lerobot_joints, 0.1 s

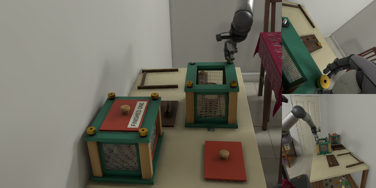R joints 133 33 46 118 -77 -96 160, 411 -168 177, 0 0 -100, -5 -100 0, 31, tips 12 17 104, 20 61 105, 6 61 105, -9 34 54. Torso joints 738. Base. Camera 826 1042 661, -3 -90 -44, -99 8 -9
{"j1.pos": 132.9, "j2.pos": 32.8, "j3.pos": 45.9, "j4.pos": 117.6, "j5.pos": -77.2, "j6.pos": -95.7, "j7.pos": 159.8, "grip.pos": 39, "thumb_x.pos": 12.2, "thumb_y.pos": 17.3, "thumb_z.pos": 104.0, "index_x.pos": 20.0, "index_y.pos": 61.2, "index_z.pos": 105.1, "middle_x.pos": 5.6, "middle_y.pos": 61.2, "middle_z.pos": 104.9, "ring_x.pos": -8.8, "ring_y.pos": 34.0, "ring_z.pos": 54.2, "t1.pos": 737.6, "forward.pos": 0.0, "left.pos": 0.0, "turn_left.pos": 0.0}

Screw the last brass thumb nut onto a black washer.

{"j1.pos": 138.6, "j2.pos": 33.3, "j3.pos": 44.0, "j4.pos": 117.9, "j5.pos": -75.4, "j6.pos": -95.7, "j7.pos": 154.6, "grip.pos": 43, "thumb_x.pos": 12.2, "thumb_y.pos": 15.3, "thumb_z.pos": 104.0, "index_x.pos": 20.0, "index_y.pos": 63.2, "index_z.pos": 105.1, "middle_x.pos": 5.6, "middle_y.pos": 63.2, "middle_z.pos": 104.9, "ring_x.pos": -8.8, "ring_y.pos": 34.2, "ring_z.pos": 54.4, "t1.pos": 738.0, "forward.pos": 0.0, "left.pos": -0.1, "turn_left.pos": 0.0}
